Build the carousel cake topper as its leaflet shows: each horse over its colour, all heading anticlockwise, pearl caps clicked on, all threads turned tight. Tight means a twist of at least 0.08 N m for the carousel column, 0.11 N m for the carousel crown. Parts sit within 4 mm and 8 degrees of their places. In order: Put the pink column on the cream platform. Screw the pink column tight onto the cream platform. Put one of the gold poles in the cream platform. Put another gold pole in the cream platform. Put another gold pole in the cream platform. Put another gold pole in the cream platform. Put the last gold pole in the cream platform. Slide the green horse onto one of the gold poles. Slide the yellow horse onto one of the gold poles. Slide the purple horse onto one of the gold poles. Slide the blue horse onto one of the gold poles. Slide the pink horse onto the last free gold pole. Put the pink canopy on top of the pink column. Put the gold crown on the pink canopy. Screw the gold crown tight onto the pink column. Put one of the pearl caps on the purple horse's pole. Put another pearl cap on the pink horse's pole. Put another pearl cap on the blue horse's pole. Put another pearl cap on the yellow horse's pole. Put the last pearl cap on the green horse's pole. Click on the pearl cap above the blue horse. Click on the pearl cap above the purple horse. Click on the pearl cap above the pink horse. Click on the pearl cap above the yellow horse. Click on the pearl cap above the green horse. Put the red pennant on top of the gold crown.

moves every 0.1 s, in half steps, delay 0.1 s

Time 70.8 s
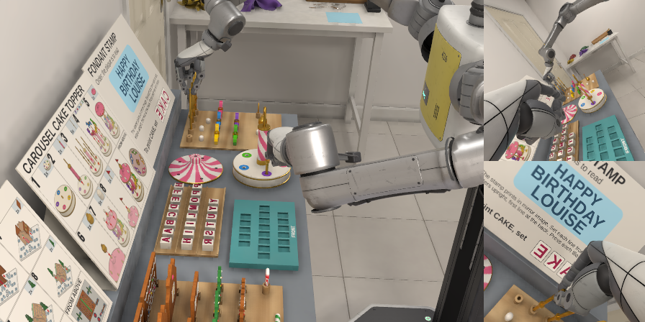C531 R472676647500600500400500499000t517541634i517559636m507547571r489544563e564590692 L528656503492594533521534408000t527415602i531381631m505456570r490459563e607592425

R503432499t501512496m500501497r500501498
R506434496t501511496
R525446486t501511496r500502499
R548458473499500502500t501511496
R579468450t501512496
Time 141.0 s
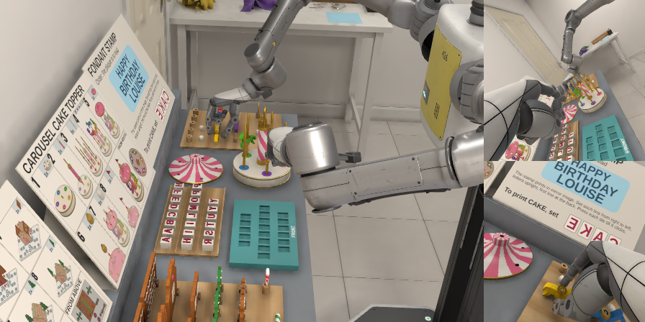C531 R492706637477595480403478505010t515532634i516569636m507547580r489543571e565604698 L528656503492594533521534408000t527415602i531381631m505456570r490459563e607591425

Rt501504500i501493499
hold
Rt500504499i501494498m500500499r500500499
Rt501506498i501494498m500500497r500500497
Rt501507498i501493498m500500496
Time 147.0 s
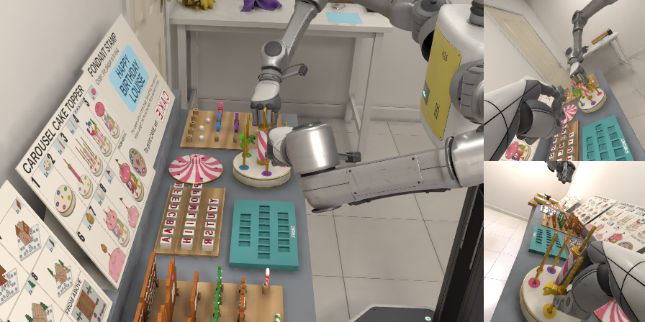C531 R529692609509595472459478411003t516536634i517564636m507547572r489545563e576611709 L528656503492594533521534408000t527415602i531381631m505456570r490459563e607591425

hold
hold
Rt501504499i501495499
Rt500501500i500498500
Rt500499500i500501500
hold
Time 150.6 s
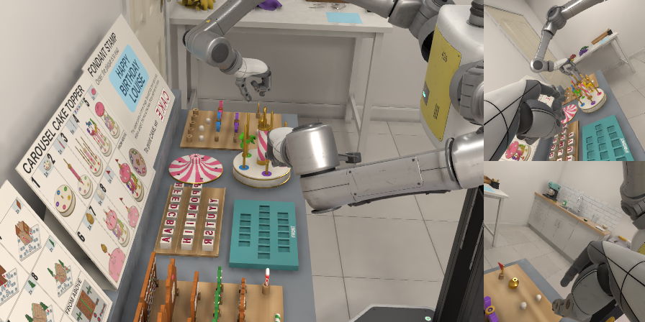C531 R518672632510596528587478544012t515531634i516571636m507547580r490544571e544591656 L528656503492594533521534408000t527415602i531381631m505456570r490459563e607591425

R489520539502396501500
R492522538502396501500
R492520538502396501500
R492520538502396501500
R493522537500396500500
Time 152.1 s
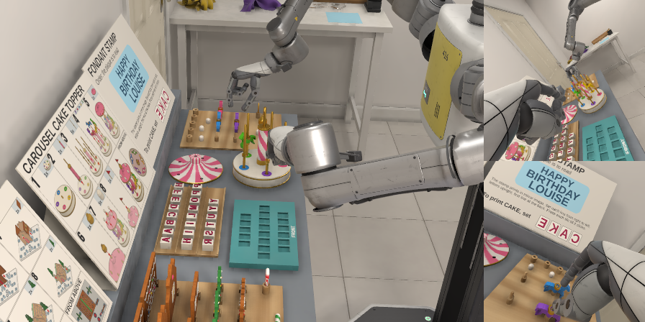C531 R506693656477596482403478509012t515531634i516571636m507547580r490544571e583589709 L529656503492594533521534408000t527415602i531381631m505456570r490459563e607591425

R501548503e503560517
R504542500e499556511
R504536502e498548508
R504528502499500502500e499538506
R504516500
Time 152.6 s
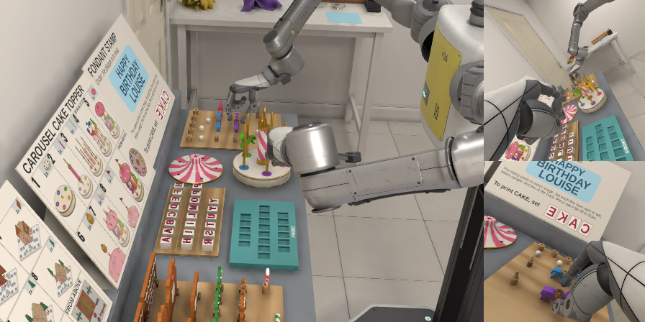C531 R506705657477595480403478505012t515531634i516571636m507547580r490544571e585604714 L528656503492594533521534408000t527415602i531381631m505456570r490459563e607591425

hold
hold
hold
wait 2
R500500500
R501500498
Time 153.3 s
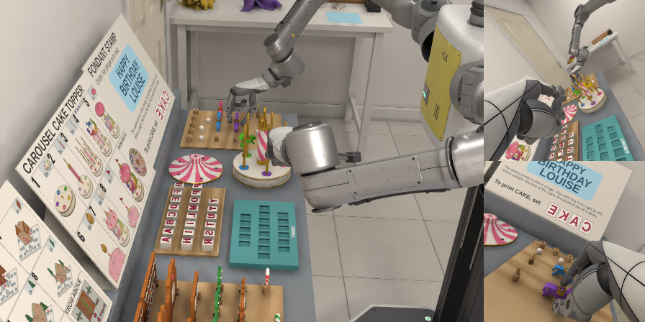C531 R506706656477595480403478505012t515531634i516571636m507547580r490544571e585605714 L528656503492594533521534408000t527415602i531381631m505456570r490459563e607591425

hold
hold
R502498501
Rt500502500i500496500
Rt501505500i501493500
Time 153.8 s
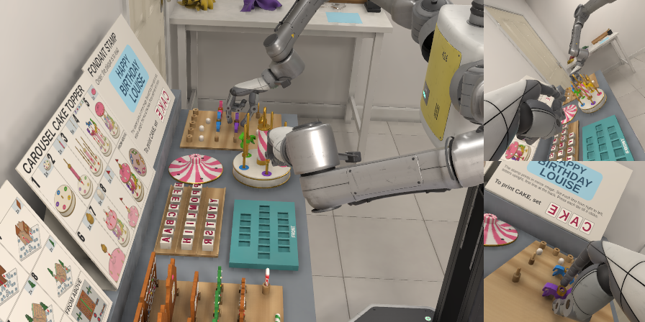C531 R506706656477595480403478505011t515531634i516570636m507547580r490544571e585605714 L528656503492594533521534408000t527415602i531381631m505456570r490459563e607591425

R503498499t501505500i501492500e503508504
Rt501505500i501492499
Rt500502500i500496499
Rt500504499i501494498m500500499r500500499
R501494498t500506498i501493498m500500497r500500497
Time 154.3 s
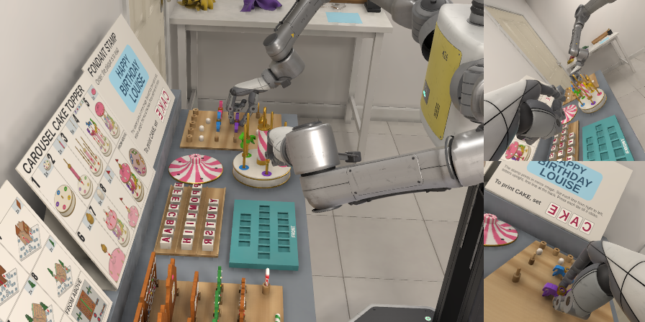C531 R506706656477595480403478505004t516535635i517564636m507547580r490544571e586606715 L528656503492594533521534408000t527415602i531381631m505456570r490459563e607591425

R503472499t500507498i501492498m500500496e512492506
R503448499r500500497e522484509
R504436497500502500500m500500497r500500497e521474506
R506434488500508500500t501507498m500500497r500500497
R513430462500522500500
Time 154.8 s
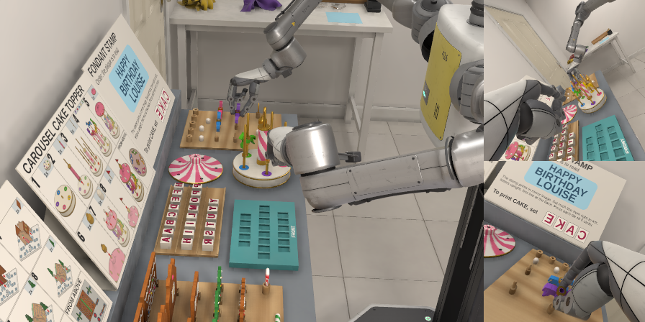C531 R507694655476595481403477507004t516535635i517563636m507547575r490544566e590601716 L528656503492594533521534408000t527415602i531381631m505456570r490459563e607591425

R520426434499534497500t501507498m500500497r500501498
R527422408500546496500e425478453
R531416395500552496500e396476427
R535414388500554496500e379474403
R536416386501554494500e372462372
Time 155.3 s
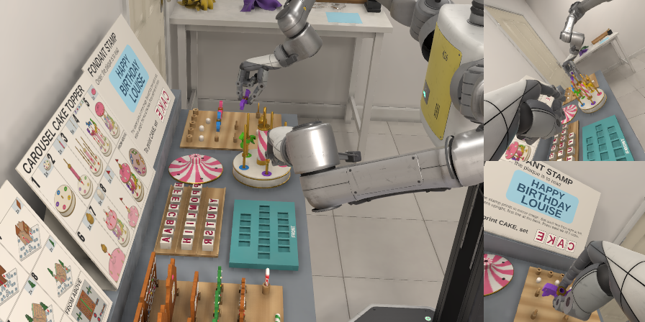C531 R512676637473596489411480540004t516535634i517563636m507547572r490545564e579596708 L528656503493594533521534408000t527415602i531381631m505456570r490459563e607591425

R535418383501558494500e371458347
R536422381500562496500e385450325
R534432376500568496500e405434299
R532446371499574493500e433418282
R529472367498574495500e462426279
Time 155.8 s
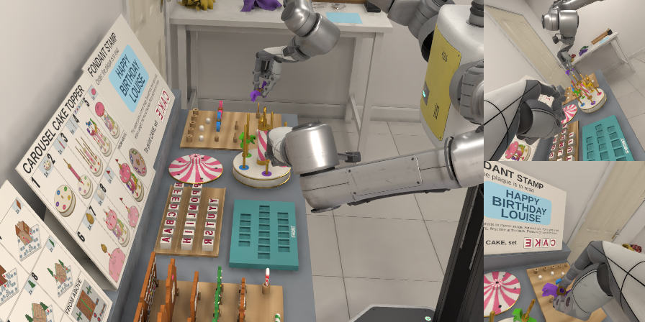C531 R522656604476597503449485585004t516535634i517563636m507547572r490545564e548580659 L528656503493594533521534408000t527415602i531381631m505456570r490459563e607591425

R526496374497566496500e486446298
R519514402498544499500e498472344
R510516436498524499500e504488394
R506512470e502498447
Re501500480
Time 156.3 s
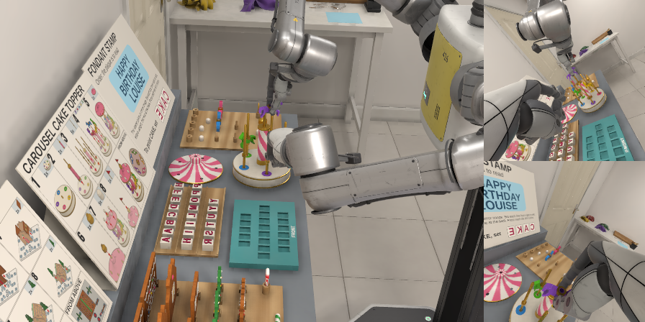C531 R526658582479597511481485597004t516535634i517563636m507547572r490545564e548572626 L528656503493594533521534408000t527415602i531381631m505456570r490459563e607591425

hold
hold
R503522499e499506484
R502546501499502502500e498510470
R503556504e494518472
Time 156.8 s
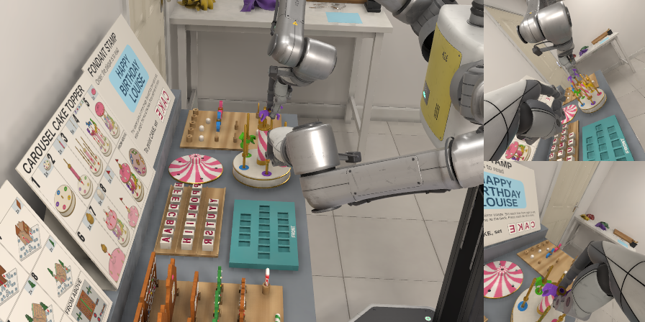C531 R526663582479597510481486597004t516535634i517563636m507547572r490545564e548572621 L528656503492594533521534408000t527415602i531381631m505456570r490459563e607591425

R503550504499502502500
R503540504
R503530504
R504530502504500502500
R504538500507500504500
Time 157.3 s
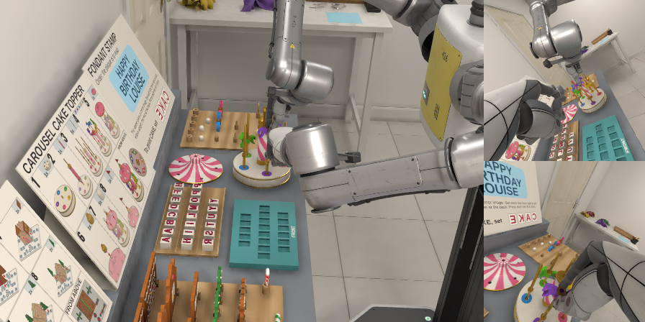C531 R526673582478597511482485597004t516535634i517563636m507547572r490545564e546578618 L528656503492594533521534408000t527415602i531381631m505456570r490459563e607591425

R503548499509500505500
R502554501507500504500
R502558501505500503500
R504558502506500501500
R504546502
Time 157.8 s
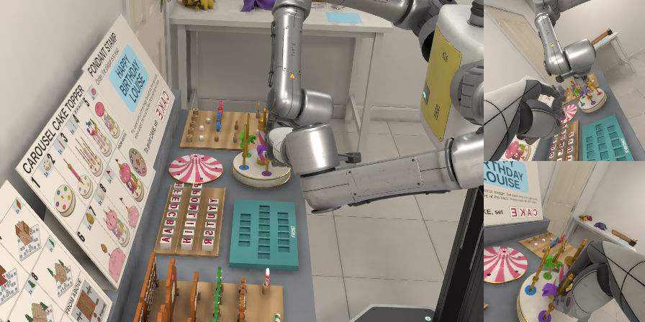C531 R526688582476596517483478596004t516535634i517563636m507547572r490545564e543589610 L528656503492594533521534408000t527415602i531381631m505456570r490459563e607591425

R504532502
R504516502
hold
hold
hold
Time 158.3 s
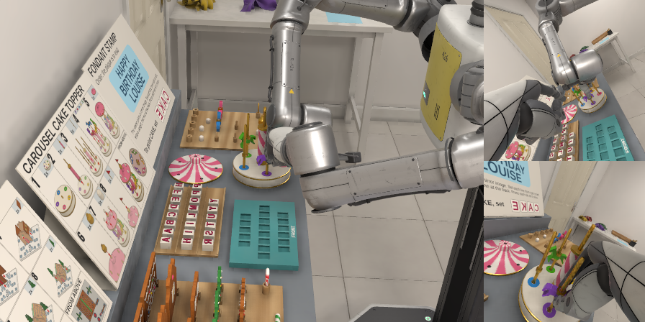C531 R526692582476595518483477596004t516535634i517563636m507547572r490545564e543593608 L528656503492594533521534408000t527415602i531381631m505456570r490459563e607591425

hold
hold
R501498503
hold
hold
R503498504
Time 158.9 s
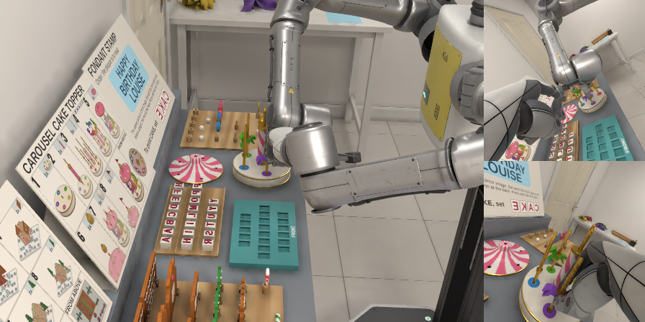C531 R526692582476595518483478596004t516535634i517563636m507547572r490545564e543593608 L528656503492594533521534408000t527415602i531381631m505456570r490459563e607591425

hold
Rt501506499i501495499
Rt500502500i500498500
Rt500499500i500501500
hold
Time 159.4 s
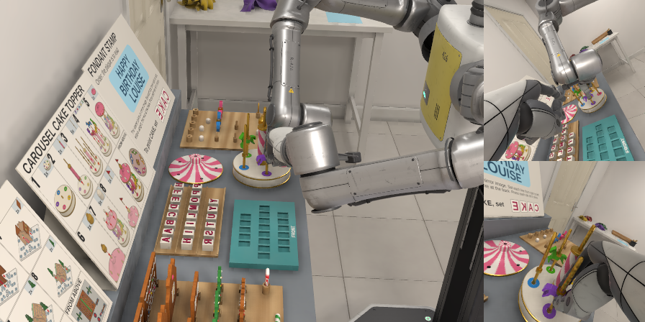C531 R526692582476595518483478596005t516534635i517564637m507547572r490545564e543593609 L528656503492594533521534408000t527415602i531381631m505456570r490459563e607591425

Rt500499499
Rt500499500i500501500
Rt499497500i499503500
Rt499495500i499508499m500500502r500499502
Rt499497500i499506500r500499504
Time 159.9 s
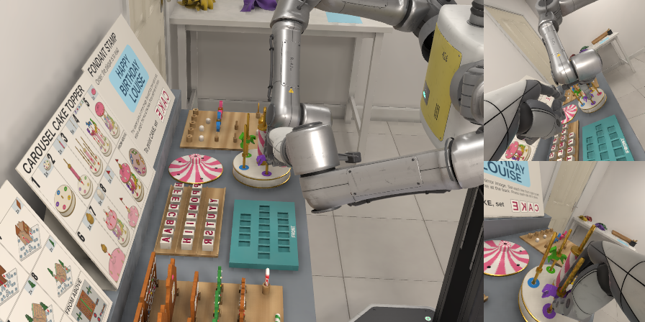C531 R526692582476595518483478596010t515531635i517567636m507547572r490545564e543593609 L528656503492594533521534408000t527415602i531381631m505456570r490459563e607591425

Rt500499500i500504500m500500502r500499505
R502494501t500502500m500500502r500500505
R504472502m500500502
R504444502m500500502
R504416502m500500502
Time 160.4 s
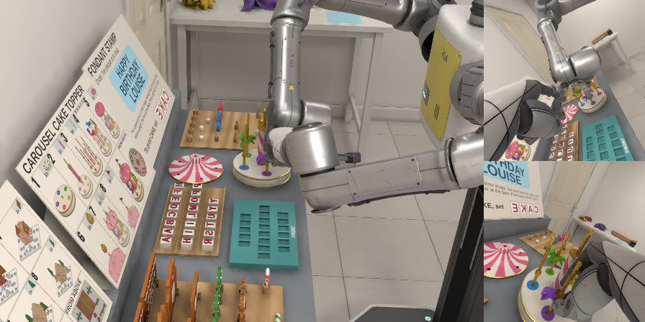C531 R526687582476595518483478596012t515531634i517571636m507547576r490544571e544588610 L528656503493594533521534408000t527415602i531381631m505456570r490459563e607591425

R501402503m500500502
R501408503500498500500m500500502
R497426505500494500500m500500502
R480446512500480500500m499500502
R460462525502462501500m499500502
